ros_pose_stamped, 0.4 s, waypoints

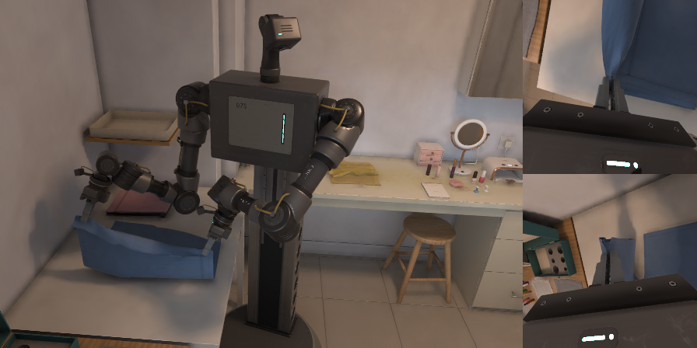R 371 -539 260, 40 -28 -88, -90 -29 -32, 4. L 266 -141 154, 34 -35 -87, -92 -30 -24, 6. Base. Camera 1311 401 1062, -84 -28 -46, -33 94 3
right_pose: {position: {x: 0.3708, y: -0.5389, z: 0.2598}, orientation: {x: -0.763, y: 0.596, z: -0.249, w: 0.014}}
right_gripper: {position: 0.0041}
left_pose: {position: {x: 0.2655, y: -0.1413, z: 0.1543}, orientation: {x: 0.766, y: -0.592, z: 0.249, w: 0.035}}
left_gripper: {position: 0.0056}
base: {forward: 0.0000, left: 0.0000, turn_left: 0.000}

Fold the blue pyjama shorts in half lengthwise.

right_pose: {position: {x: 0.3736, y: -0.5380, z: 0.2596}, orientation: {x: -0.762, y: 0.596, z: -0.251, w: 0.014}}
right_gripper: {position: 0.0000}
left_pose: {position: {x: 0.2674, y: -0.1408, z: 0.1542}, orientation: {x: 0.767, y: -0.591, z: 0.247, w: 0.034}}
left_gripper: {position: 0.0041}
base: {forward: -0.0005, left: 0.0000, turn_left: -0.001}
